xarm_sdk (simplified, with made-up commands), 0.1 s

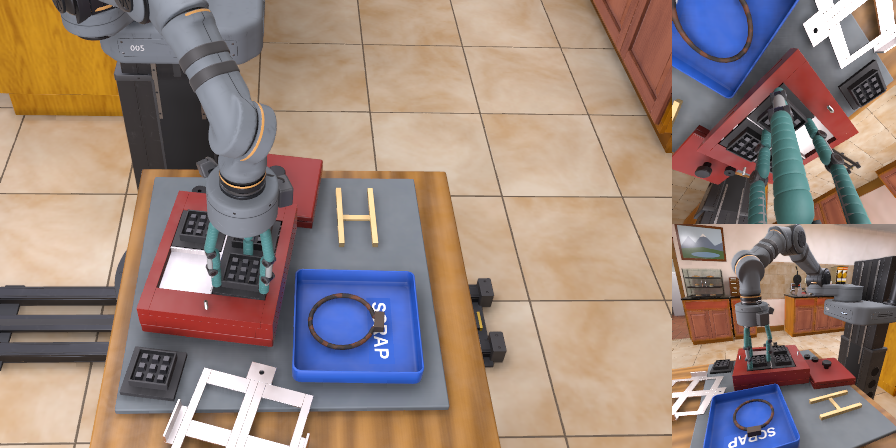R 576 177 953, -3 -4 -100, 99 -16 -2, 69. Base. Camera 1354 245 1895, -68 6 -73, 4 100 5
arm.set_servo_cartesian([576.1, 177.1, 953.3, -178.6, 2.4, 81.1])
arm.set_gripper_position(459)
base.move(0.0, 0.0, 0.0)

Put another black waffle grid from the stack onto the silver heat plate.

arm.set_servo_cartesian([573.8, 175.1, 949.6, -179.9, 0.2, 81.0])
arm.set_gripper_position(395)
base.move(0.0, -0.2, 0.0)
